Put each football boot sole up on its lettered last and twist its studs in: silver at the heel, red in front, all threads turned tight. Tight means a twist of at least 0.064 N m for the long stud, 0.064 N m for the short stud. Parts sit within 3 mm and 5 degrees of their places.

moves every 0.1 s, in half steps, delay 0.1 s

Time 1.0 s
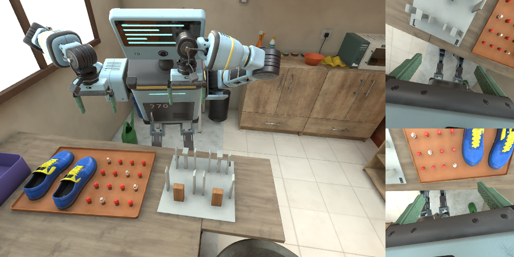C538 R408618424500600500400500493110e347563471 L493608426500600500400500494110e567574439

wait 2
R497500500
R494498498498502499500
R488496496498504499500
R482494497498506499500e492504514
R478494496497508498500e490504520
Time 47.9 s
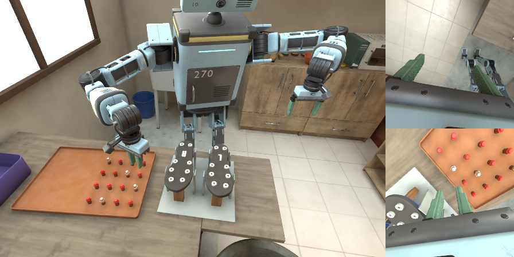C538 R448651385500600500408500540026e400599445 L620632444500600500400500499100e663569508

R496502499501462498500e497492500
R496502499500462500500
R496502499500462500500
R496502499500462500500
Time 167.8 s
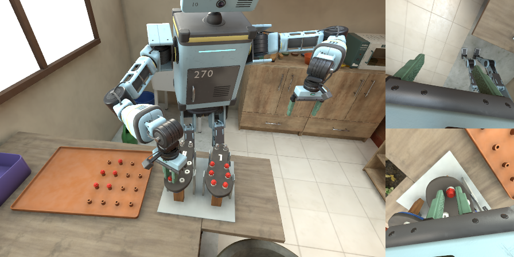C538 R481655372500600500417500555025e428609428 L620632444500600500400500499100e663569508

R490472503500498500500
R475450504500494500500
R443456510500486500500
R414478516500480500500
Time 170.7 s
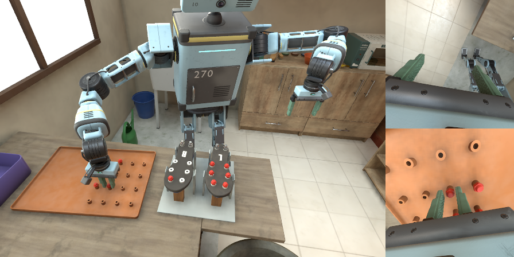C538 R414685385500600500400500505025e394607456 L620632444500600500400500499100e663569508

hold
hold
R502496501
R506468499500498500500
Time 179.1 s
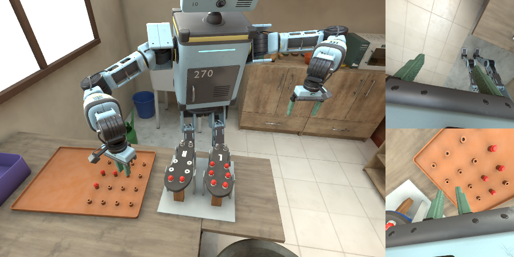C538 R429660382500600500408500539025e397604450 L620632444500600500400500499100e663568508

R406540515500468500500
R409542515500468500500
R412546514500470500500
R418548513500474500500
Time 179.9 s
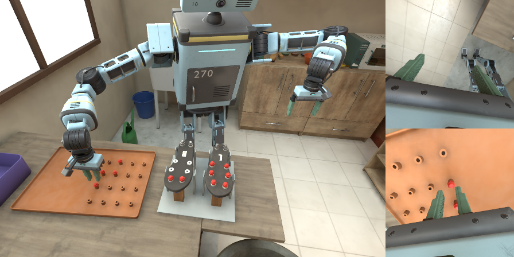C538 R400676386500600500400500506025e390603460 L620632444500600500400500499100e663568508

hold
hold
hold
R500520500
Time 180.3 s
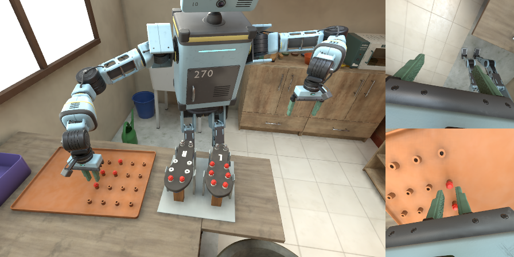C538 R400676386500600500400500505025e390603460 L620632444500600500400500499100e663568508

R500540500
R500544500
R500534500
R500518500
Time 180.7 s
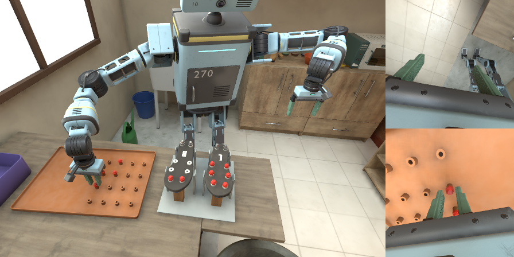C538 R400685386500600500400500506025e392607459 L620632444500600500400500499100e663568508

hold
R500500500
R500500500500500500475
hold
hold
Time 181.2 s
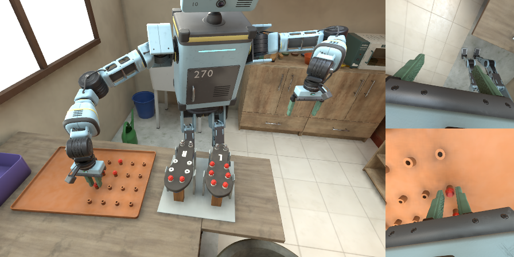C538 R400685386500600500400500506016e392607459 L620632444500600500400500499100e663568508

hold
R502496501
R506472499500496500500
R514446498500492500500
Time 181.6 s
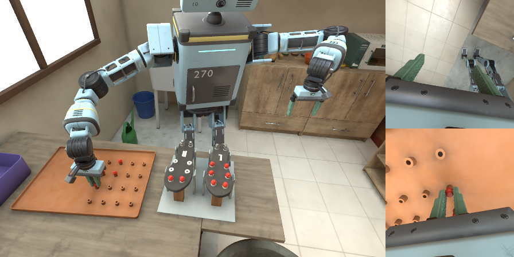C538 R401683386500600500400500504016e391606459 L620632444500600500400500499100e663568508

R528436499500482500500
R540444500500470500500
R546454499503464500500
R547462497503464500500
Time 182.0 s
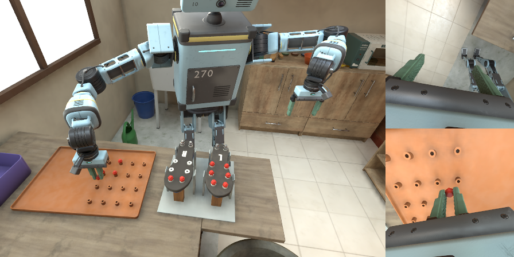C538 R409670386500600500401500484016e390602459 L620632444500600500400500499100e663568508

R550472497501464498500
R551476498501464498500e506492485
R551478498500464500500e508494486
R550478497500464500500
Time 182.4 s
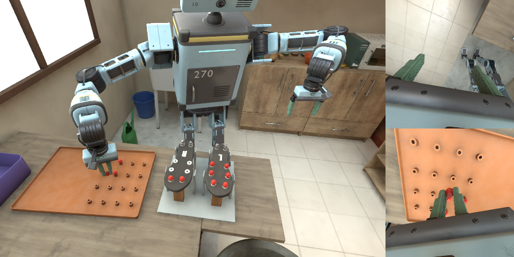C538 R421663385499600500411499454016e391601457 L620632444500600500400500499100e663569508

R550480500501464498500
R550480500501464498500
R548478499500464500500
R550478497500464500500
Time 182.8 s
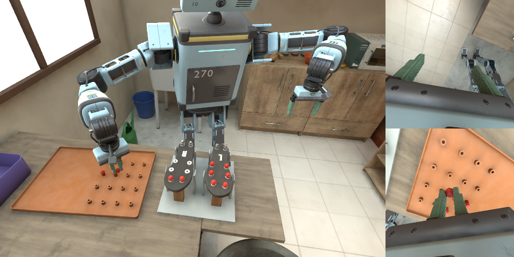C538 R432659385499600500427500431016e394602453 L620632444500600500400500499100e663568508

R551478498501464498500
R550478500501464498500
R548478499500464500500
R548480499500464500500
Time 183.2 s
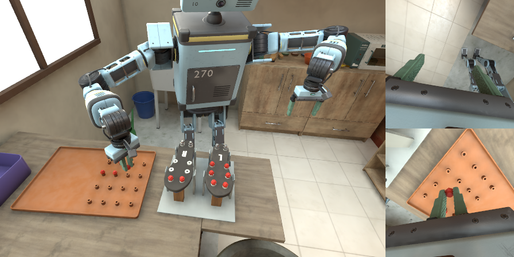C538 R442654385500600500446500416016e398603448 L620632444500600500400500499100e663568508

R551478498501466498500
R550478500501466498500
R550480500500464500500
R548482499500464500500
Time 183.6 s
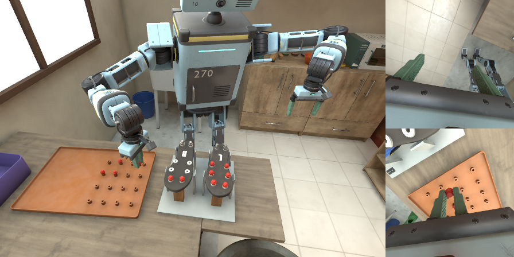C538 R453650385500600500471500404016e403604443 L620632444500600500400500499100e663568508

R550484497500464500500
R551486498501464498500
R550492500501464498500
R548496499500464500500
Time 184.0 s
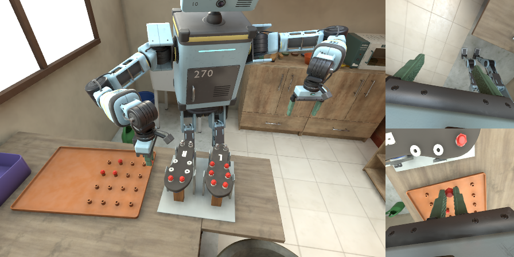C538 R464647385500600500499500400016e409604438 L620632444500600500400500499100e663568508

R553498499500464500500
R556498499500464500500e532498474
R551500498500464500500
R544500498500466500500
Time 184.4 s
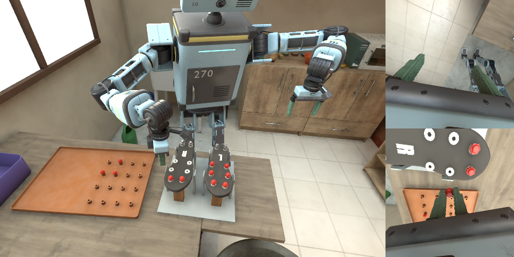C538 R476647385500600500527500404016e416605433 L620632444500600500400500499100e663569508

R534498498500472500500
R524500501501480498500
R514500501501488498500
R507500500
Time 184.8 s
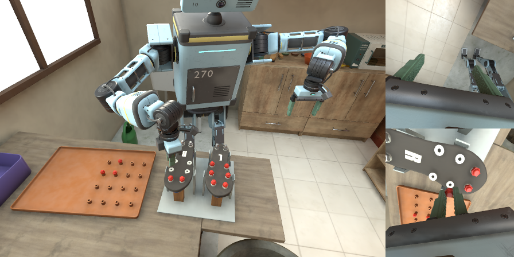C538 R481646385500600500543500410016e421605430 L620632444500600500400500499100e663569508

hold
hold
hold
R496518499
R494534498
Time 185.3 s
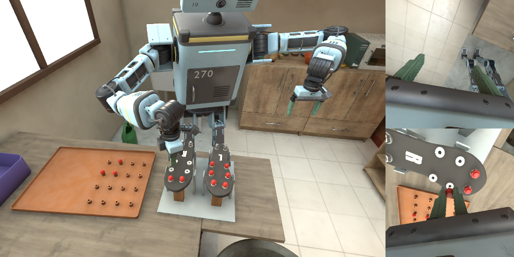C538 R482647385500600500543500410016e421605430 L620632444500600500400500499100e663569508

R496534499
R497526500497498500500
R497520500
R500518500500506500500
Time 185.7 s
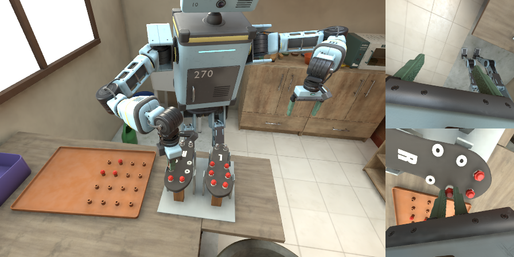C538 R481653385500600499543499410016e420608432 L620632444500600500400500499100e663569508

R500512500500532500500
R502504501500560500500
R500504500500584500500
R500504500499600502500
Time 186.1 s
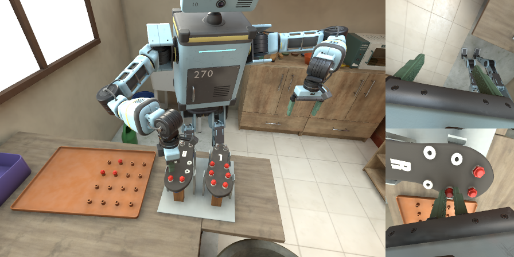C538 R481655385500600499512499401016e420610432 L620632444500600500400500499100e663569508

R500504500499608502500e504510501
R501504498499608502500
R501504498499608502500
R501504498497608500500
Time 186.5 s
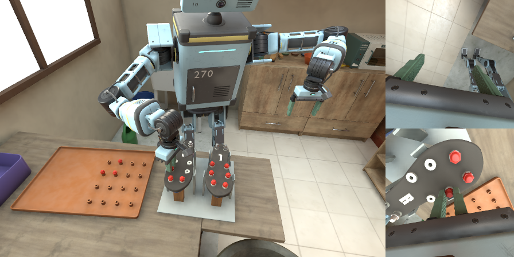C538 R481655385500600500437500422016e422613432 L620632444500600500400500499100e663569508

R501502498497608500500
R501502498497608500500e508512503
R501502498499608502500
R500502497499608502500e506510502
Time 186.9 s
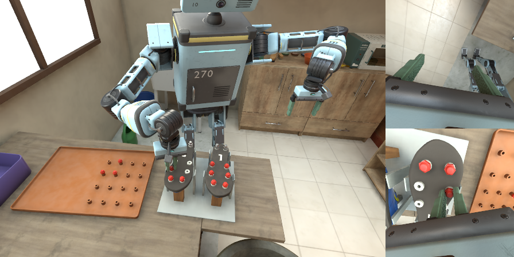C538 R481655385500600500400500493016e423616433 L620632444500600500400500499100e663568508

R500502497496602502500e498498499
R500502497496592502500
R500502497499580502500e498494499
R500502497499568502500e495486496
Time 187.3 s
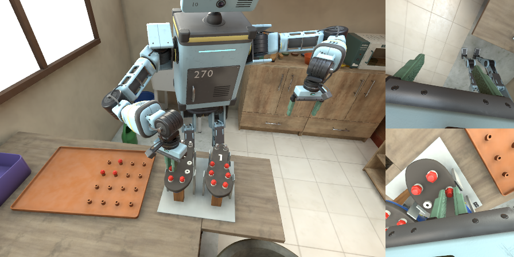C538 R481655384500600500422500562016e423615433 L620632444500600500400500499100e663569508

R500502497499552502500
R500502500499536502500
R500502500499520502500
hold
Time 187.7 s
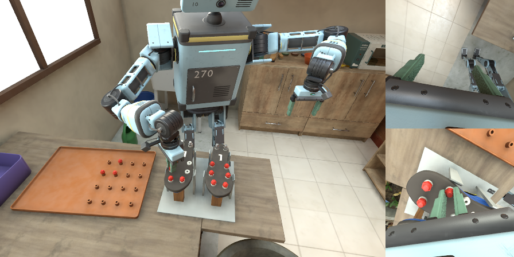C538 R481655384500600500448500586016e423615433 L620632444500600500400500499100e663569508

hold
R500502500500500500510
R500502500500500500509
hold
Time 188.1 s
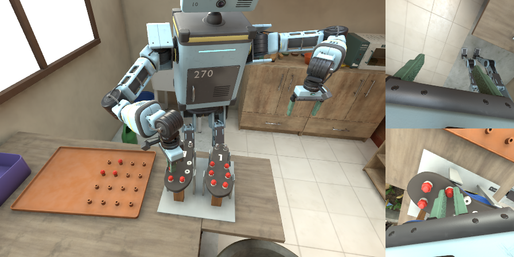C538 R481656384500600500449500586025e423615433 L620632444500600500400500499100e663569508

hold
R498494499
R492472501500496500500e491480496
R482452504500492500500e475460496
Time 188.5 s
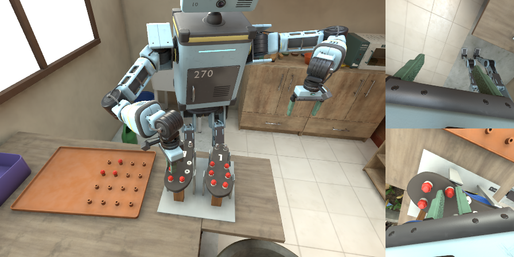C538 R480654384500600500449500586025e422614433 L620632444500600500400500499100e663569508

R456456512500482500500e456460509
R431476519500470500500e440472527
R420492523501466498500
R419500522501466498500
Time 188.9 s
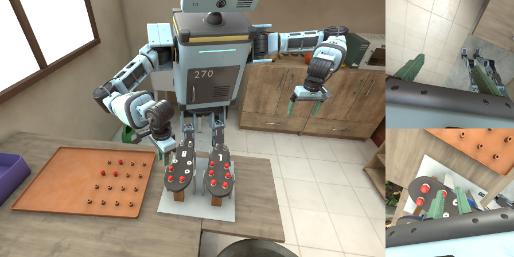C538 R467647388500600499433500574025e410607438 L620632444500600500400500499100e663569508

R419514522503466500500
R419526522502466501500
R420534523500464500500
R420536523500464500500
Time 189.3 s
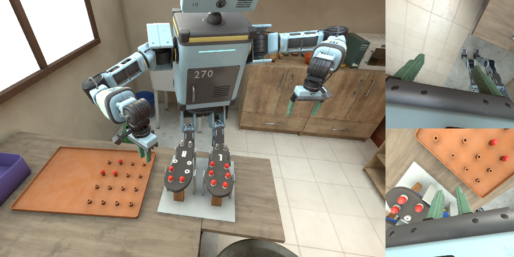C538 R449652393500600499415500553025e397604450 L620632444500600500400500499100e663569508

R420536523503466500500
R419536522503466500500
R419536522500466500500
R420540523500466500500
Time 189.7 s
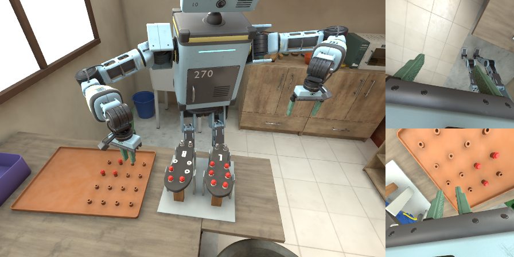C538 R431660398500600500404500529025e388599461 L620632444500600500400500499100e663569508

R426552522500468500500
R434562518500472500500
R449560515500478500500
R467550511500484500500
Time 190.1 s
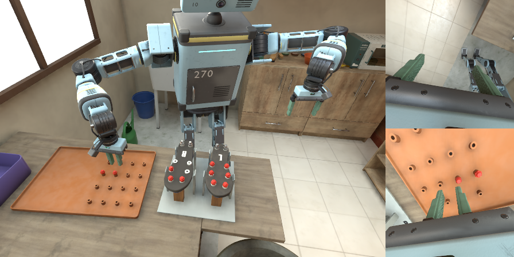C538 R418671401500600500400500510025e384596468 L620632444500600500400500499100e663569508

R484528505
R494508501
hold
hold
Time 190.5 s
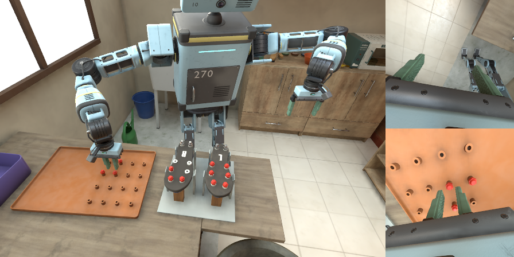C538 R415676402500600500400500505025e384596468 L620632444500600500400500499100e663569508

R502520501
R503540502502502501500
R502544501
R500534500
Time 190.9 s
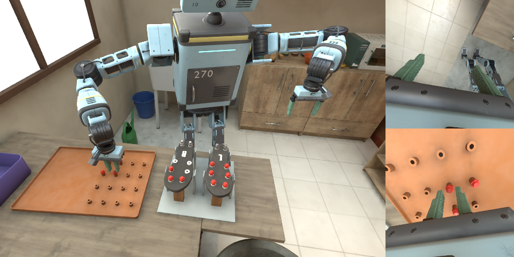C538 R415683402500600500400500506025e385600467 L620632444500600500400500499100e663569508

R499518502
R502506501
hold
R500500500500500500475
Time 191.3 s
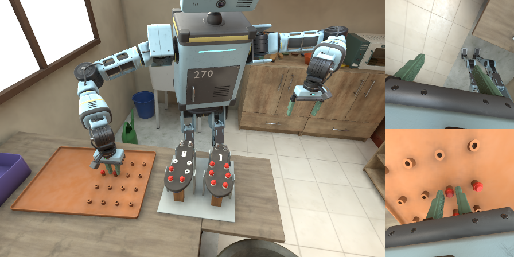C538 R415685402500600500400500506025e385601467 L620632444500600500400500499100e663569508

hold
hold
hold
R503494500
R507466498500496500500
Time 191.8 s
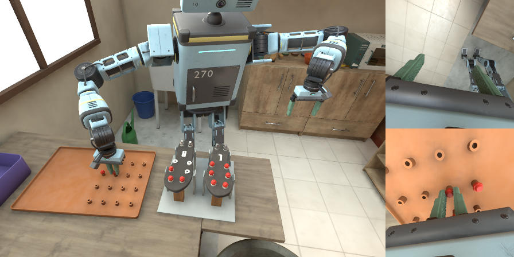C538 R415685403499600500400499506016e385601467 L620632444500600500400500499100e663569508

R512436497500492500500
R526420492500480500500
R541418488501468498500
R550432487501464498500
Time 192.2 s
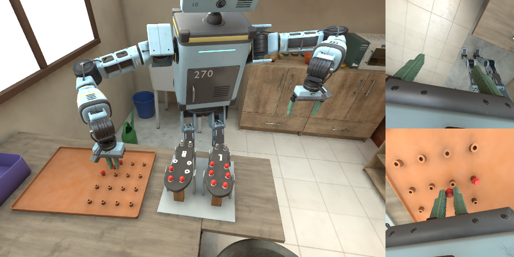C538 R420671401499600500400499494016e385597467 L620632444500600500400500499100e663569508

R550450487501464498500
R550464487500462500500
R551472485500462500500
R550478487502464501500
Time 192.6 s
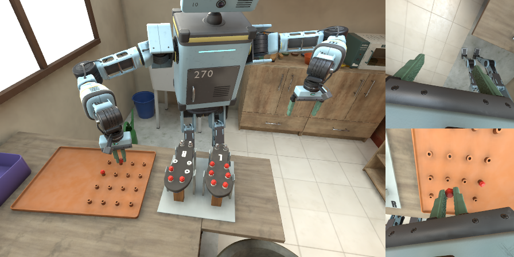C538 R432659398500600500407500462016e388599461 L620632444500600500400500499100e663569508

R550480487503464500500
R550478487501462498500
R550478487500464500500
R551478488500464500500e525504466
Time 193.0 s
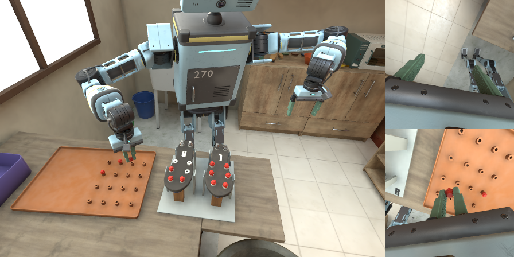C538 R442655396500600500420500441016e393603454 L620632444500600500400500499100e663569508

R551478488501462498500
R550478487501462498500
R550480487500464500500
R550480487500464500500
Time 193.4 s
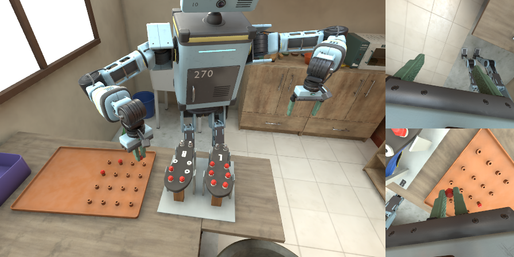C538 R454649393500600500443500418016e400604446 L620632444500600500400500499100e663569508

R550484487500464500500
R550490487500464500500
R550492487500462500500
R550496487501462498500
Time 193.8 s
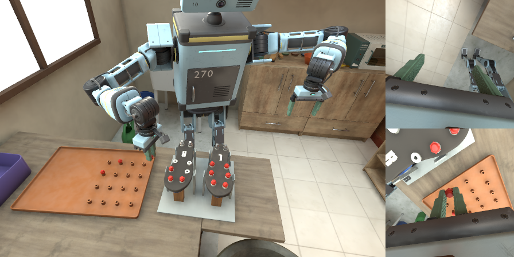C538 R464647391499600500465500406016e408605439 L620632444500600500400500499100e663569508

R550498487501464498500
R548500489500464500500
R548500489500462500500
R550500487498464499500
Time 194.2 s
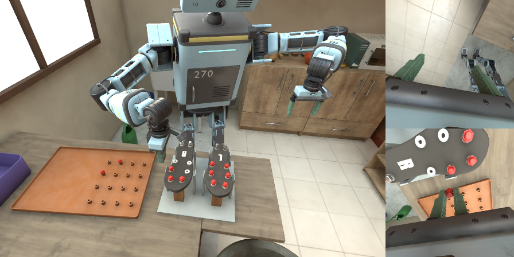C538 R475647388499600500493500400016e416606433 L620632444500600500400500499100e663569508

R550500487498464499500
R552500487500462500500
R555500486500462500500
R551500488500464500500
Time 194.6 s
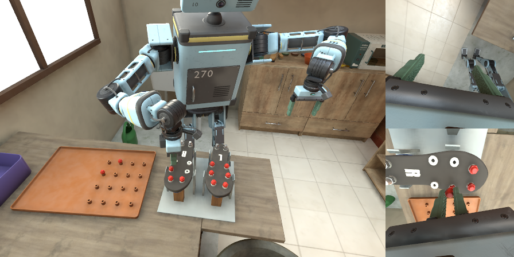C538 R488646385500600500525500403016e426606428 L620632444500600500400500499100e663569508

R546498489500466500500
R534498491500472500500
R525500494500478500500
R515500496501486498500
